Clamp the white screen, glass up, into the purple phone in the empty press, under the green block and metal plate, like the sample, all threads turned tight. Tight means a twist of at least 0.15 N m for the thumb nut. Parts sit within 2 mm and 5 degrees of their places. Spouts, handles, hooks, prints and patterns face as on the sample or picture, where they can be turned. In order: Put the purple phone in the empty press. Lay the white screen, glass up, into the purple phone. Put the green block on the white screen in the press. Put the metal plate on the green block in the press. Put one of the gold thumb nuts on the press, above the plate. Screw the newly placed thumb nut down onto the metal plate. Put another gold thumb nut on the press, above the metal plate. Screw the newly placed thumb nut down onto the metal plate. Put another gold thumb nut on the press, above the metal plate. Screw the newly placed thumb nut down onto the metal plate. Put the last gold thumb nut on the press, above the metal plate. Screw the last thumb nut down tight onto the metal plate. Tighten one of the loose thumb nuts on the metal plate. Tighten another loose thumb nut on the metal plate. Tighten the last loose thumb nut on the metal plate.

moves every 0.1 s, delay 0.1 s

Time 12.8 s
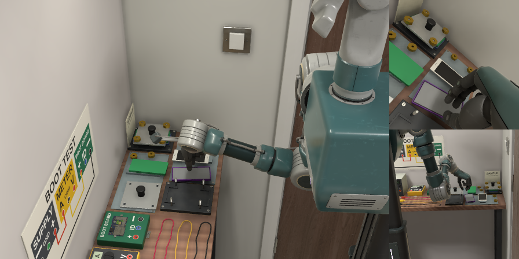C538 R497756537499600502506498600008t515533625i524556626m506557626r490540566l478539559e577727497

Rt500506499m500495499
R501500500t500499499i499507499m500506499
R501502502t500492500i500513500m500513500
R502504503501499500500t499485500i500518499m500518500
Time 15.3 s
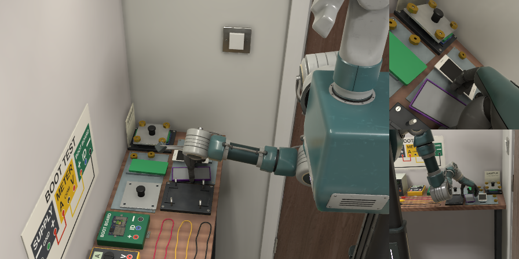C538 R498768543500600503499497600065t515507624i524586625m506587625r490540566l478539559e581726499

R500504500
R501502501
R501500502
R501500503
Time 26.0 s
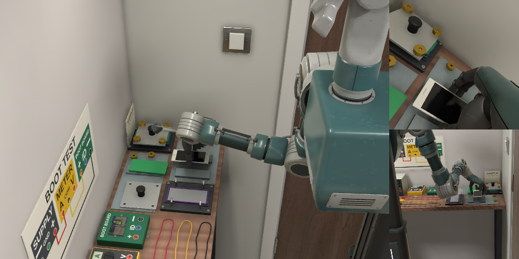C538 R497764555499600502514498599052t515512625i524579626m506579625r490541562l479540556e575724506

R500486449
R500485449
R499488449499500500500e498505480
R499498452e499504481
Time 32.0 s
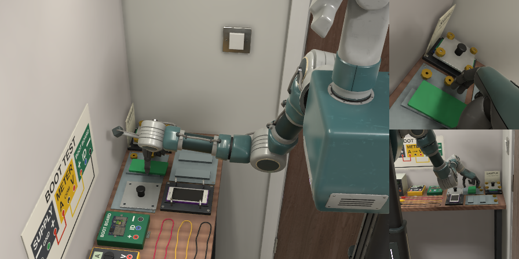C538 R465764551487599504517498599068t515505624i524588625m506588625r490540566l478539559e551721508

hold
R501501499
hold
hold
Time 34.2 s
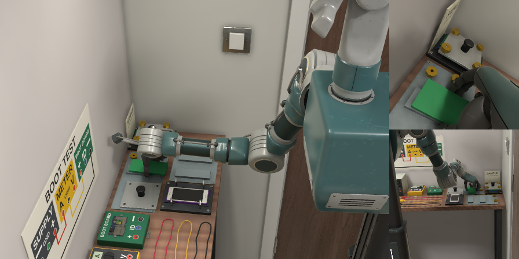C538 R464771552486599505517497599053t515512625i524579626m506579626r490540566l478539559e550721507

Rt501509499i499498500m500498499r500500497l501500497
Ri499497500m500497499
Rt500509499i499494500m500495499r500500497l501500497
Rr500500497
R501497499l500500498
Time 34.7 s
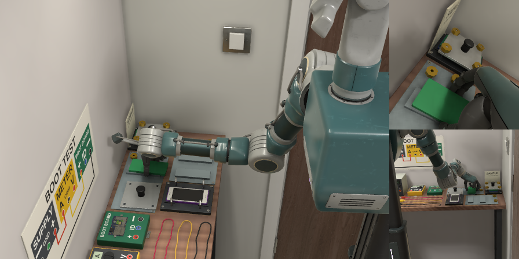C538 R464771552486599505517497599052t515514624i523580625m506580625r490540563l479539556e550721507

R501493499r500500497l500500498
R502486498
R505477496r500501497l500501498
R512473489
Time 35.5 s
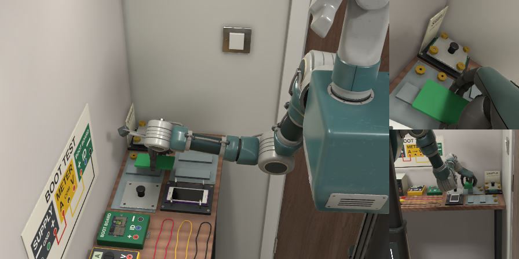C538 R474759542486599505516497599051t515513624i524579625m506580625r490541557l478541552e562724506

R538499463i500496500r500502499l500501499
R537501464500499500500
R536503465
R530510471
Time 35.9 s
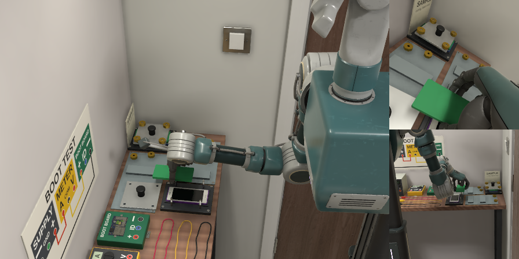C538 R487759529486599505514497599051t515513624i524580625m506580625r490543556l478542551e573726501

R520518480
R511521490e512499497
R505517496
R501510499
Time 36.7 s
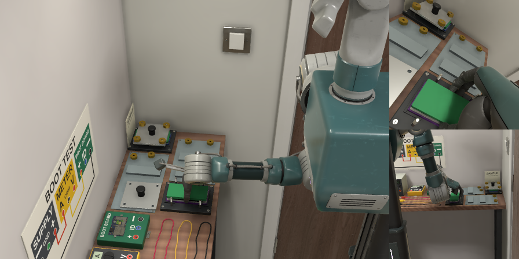C538 R495768520486599505514497599051t515513624i524580625m506580625r490543556l478542551e583726496

hold
R501500499499499500500
hold
R501501499499500500500
R501501499
R501502499
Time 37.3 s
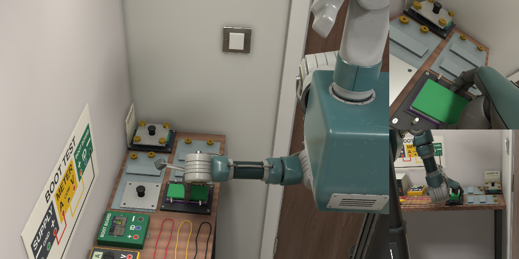C538 R496768520486599504513498599051t515513624i524580625m506580625r490543556l478542551e583726496

R501502499
R501502499
hold
hold
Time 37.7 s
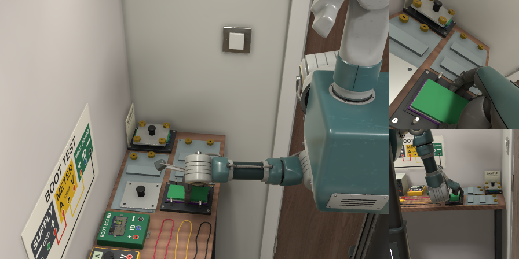C538 R496769520486599503513499599051t515513624i524580625m506580625r490543556l478542551e583726496

hold
R500500499t500504500i500498500m500498500
Rt500501500i500499500m500499500
Rt500499500i500501500m500501500
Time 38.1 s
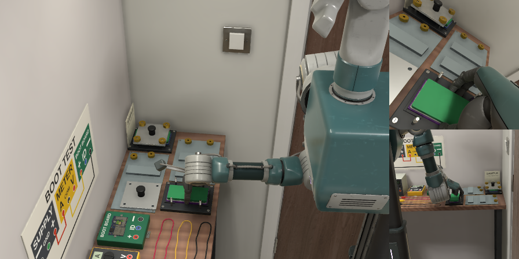C538 R496770520486599503513499599052t515513624i524580625m506580625r490543556l478542551e583726496

Rt500499500i500502500m500502500
Rt500498500i500503500m500503500
Rt500497500i500503500m500503500
Rt500496500i500504500m500504500
Rr500499502l500500503
Rr500498506l500499504
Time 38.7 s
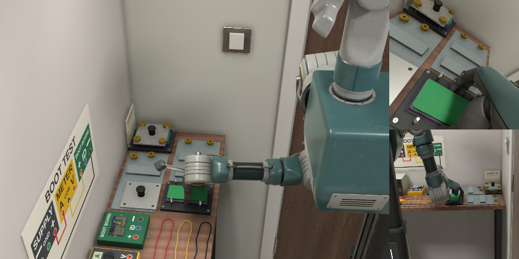C538 R495770520486599503513499599060t515509624i524584625m506584625r490543556l478542551e583726496

Rr500498505l501497506
R501497499r500497504l501499503
R501494499r500498503
R500488499r500499503l500500502
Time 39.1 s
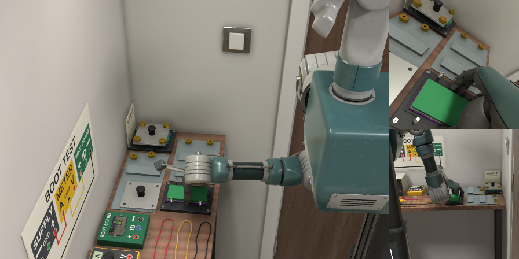C538 R495769520486599503513499599063t515507624i524585625m506586625r490540562l478540556e583726496

R497481499500499500500
R488476500500496499500
R475478500500492497500r500501501l500500501
R460485501500488496500r500501501e461499514
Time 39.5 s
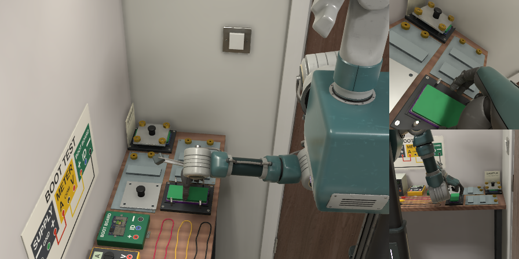C538 R494763520486599503511499599063t515507624i524585625m506586625r490539564l478540558e581726497

R451495501501486495500r500501501e454497515
R448501502501485495500r500500501l501499501
R451503501501486495500
R459503501501487496500
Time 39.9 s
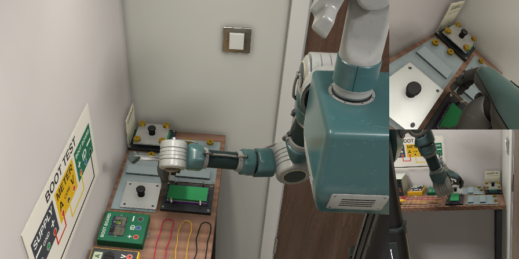C538 R475759521493600502493498600063t515507624i524586625m506586625r490540565l478540559e563726502

R467503500501490497500
R478504500501493498500
R489506499501496499500
R497506499
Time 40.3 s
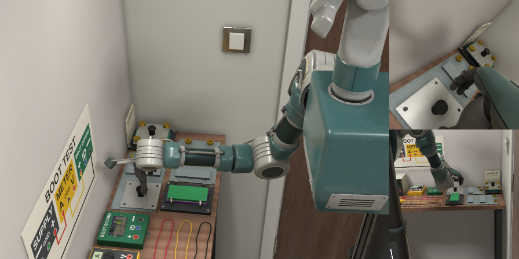C538 R461761522499600502478498598063t515507624i524586625m506586625r490540566l479539560e551723503

hold
hold
hold
R501502500
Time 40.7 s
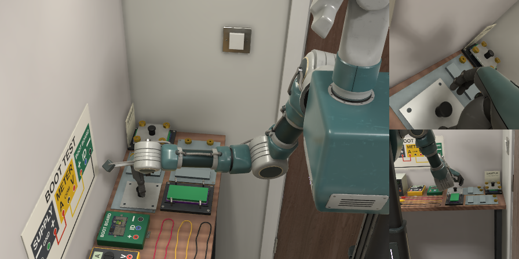C538 R460763522499600502477497597063t515507624i524586625m506586625r490540566l479539560e550723503

R501504500
R501508500
R501511499
R501512499
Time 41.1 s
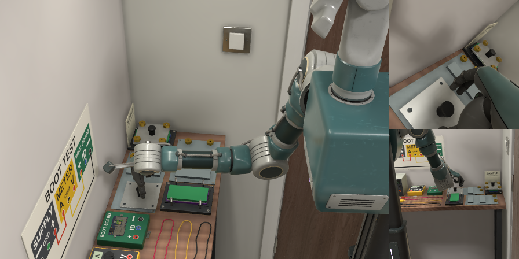C538 R460765523499600502477497597063t515507624i524586625m506586625r490540566l479539560e550723503

R501511499
R501508499
R501505499
R501502499
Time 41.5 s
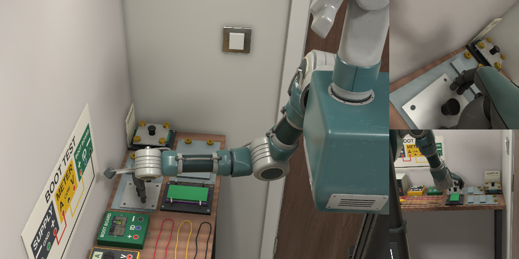C538 R460770523499600502477497597063t515507624i524586625m506586625r490540566l479539560e551723502

hold
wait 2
Rt500505500i500495500m500495500
hold
Rt500505500i500495500m500495500
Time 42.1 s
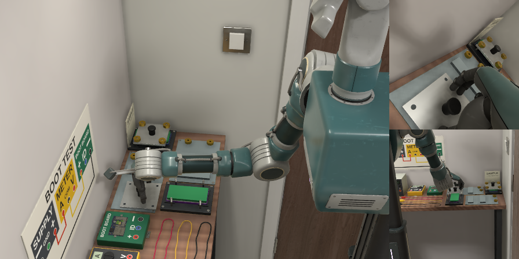C538 R460770523499600502477497597059t515510624i524583625m506583625r490540566l479539560e551723502

Rt500504500i500495500m500495500
Rt500504500i500495500m500495500
Rt500504500i500495500m500495500
Rt500504500i500495500m500495500
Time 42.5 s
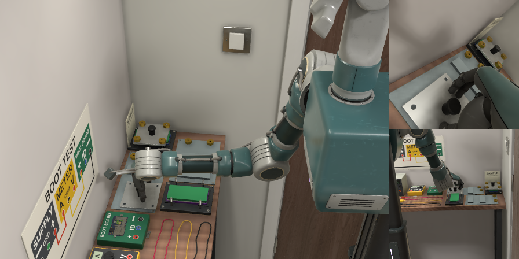C538 R460770523499600502477497597046t515515624i524576626m506576625r490540566l479539560e551723502

Rt500504500i500495500m500495500
Rt500504500i500495500m500495500
Rt500504500i500495500m500495500
Rt500504500i500494500m500495500
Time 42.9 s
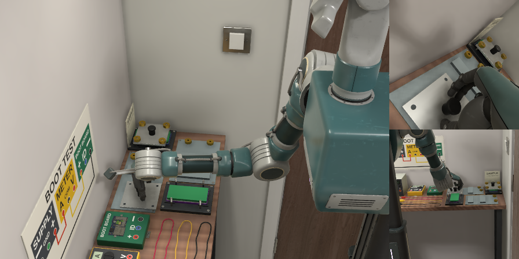C538 R460770523499600502477497597035t515520624i524570626m506570625r490540566l479539560e551723502

Rt500504500i500494500m500495500
Rt500505500i500494500m500495500
Rt500505500i500494500m500495500
Rt500505500i500494500m500495500
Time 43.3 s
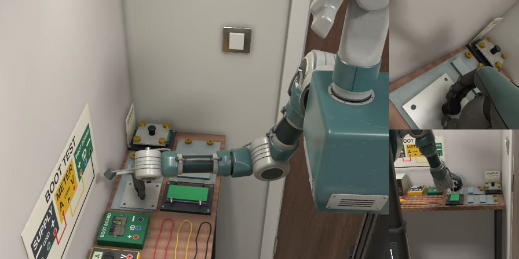C538 R460770523499600502477497597025t515524624i524563626m506564625r490540566l479539560e551723502

Rt500505500i500494500m500495500
Rt500505500i500494500m500495500
Rt500500499i499499500m500495500
Rt500504499i499497499m500499499
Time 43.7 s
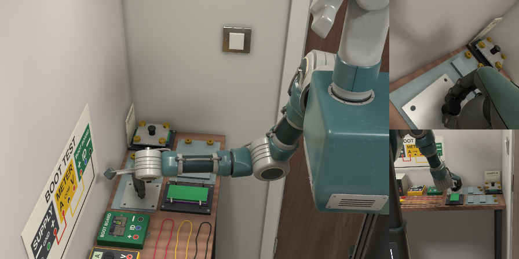C538 R460770523499600502477497597017t515527625i525558626m506559626r490540566l479539560e551723502

Rt501510498i499495498m500498498r500501498l500500498
Rt501510498i499496498r500500497
Rt501507499i499497499l500500497
Ri499496499r500500497
Rl500500498
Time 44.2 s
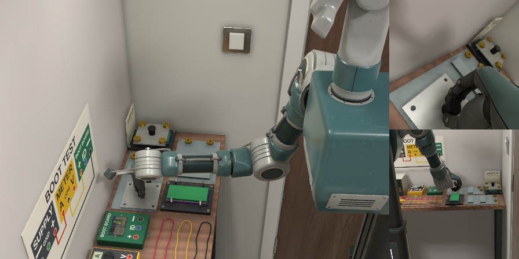C538 R460770523499600502477497597016t515528624i524559626m506559625r491540563l479539557e551723502

R501497499r499501498l500501498
R501494499r499501498
R502486499l500501498e500498506
R505477499r500501498
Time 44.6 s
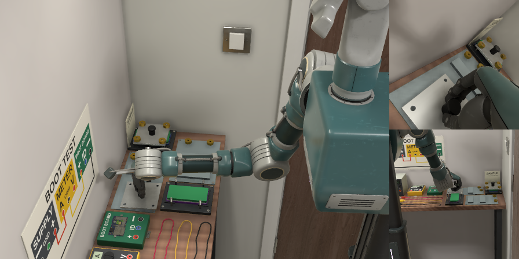C538 R460769523499600502477497597016t515528625i524559626m506559625r490541561l479540555e551723502

R514471498t500507498i499495498
R528471498t501508498
R540477497500501500500r500501499l500501499
R548485497
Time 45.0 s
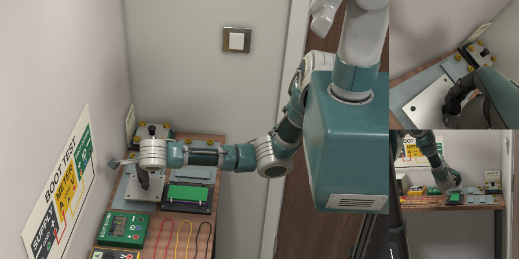C538 R465759522499600502477497597016t515528624i524558626m506559625r490541559l478540554e555723505

R550491497500501499500r500501499e542501509
R550492498500501499500e543498509
R544496498e539497506
R535503497e533497503
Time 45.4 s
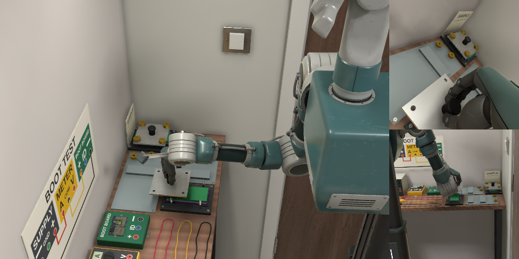C538 R485754521499600502478497598016t515529624i524558626m506559625r490543558l478541553e573724507

R522509498e522497501
R510510499e511498500
R503508499
hold
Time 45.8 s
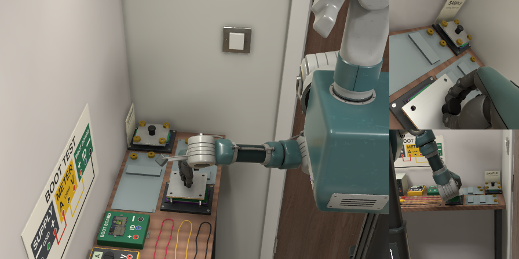C538 R495757520499600502478498598016t515529624i524558626m506559625r490543558l478541553e583723508

hold
hold
R500500499501501500500
hold
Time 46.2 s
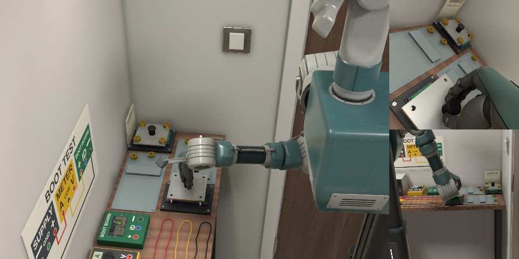C538 R495758520499600503479497598016t515529624i524558626m506559625r490543558l478541553e583723507

R500502499502501501500
R501503499
R502505499
R501505499
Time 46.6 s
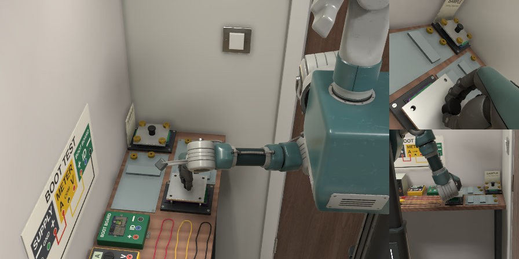C538 R495759520498600504480496598016t515529624i524558626m506559625r490543558l478541553e583723507

R501506499
R500505499
R501506499
R501506499
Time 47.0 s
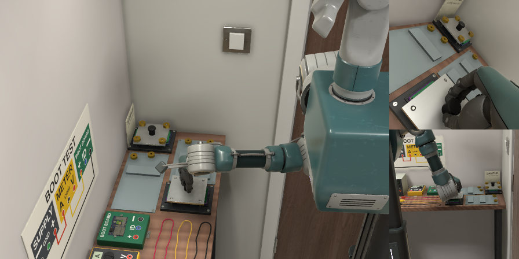C538 R495762520499600504479496598016t515529624i524558626m506559625r490543558l478541553e583723506

R501505499
R500503498
hold
R501500499
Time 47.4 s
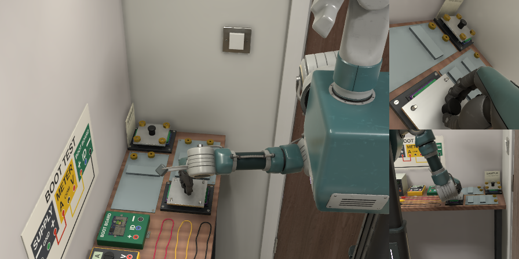C538 R495764520499600504479496598015t515529624i524558626m506559625r490543558l478541553e584724506

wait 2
Rt501506499i499496499
Rt500502500i500499500m500499500
Rt500499500i500501500m500501500
Rt500499500i500501500m500502500
Rt500498500i500502500m500502500
Rt500498500i500503500m500503500
Rt500495500i500507500m500507500r500499501l500499501
Rt500494500i500511500m500509500r500500502l501499503
